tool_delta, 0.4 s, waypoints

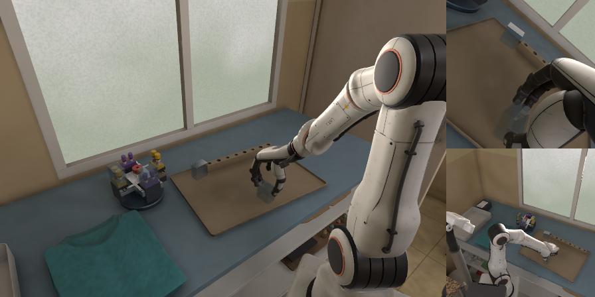R 163 647 807, -2 100 2, -65 -2 76, 52, tips 21 29 176, 33 102 178, 9 102 178, -14 58 86, -30 57 78. Base. Camera 709, 1 52 85, 100 -1 0

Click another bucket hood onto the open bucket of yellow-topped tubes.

R504505489500500500486t503533492i498482496m499483495r499501495l500502496 B500500500
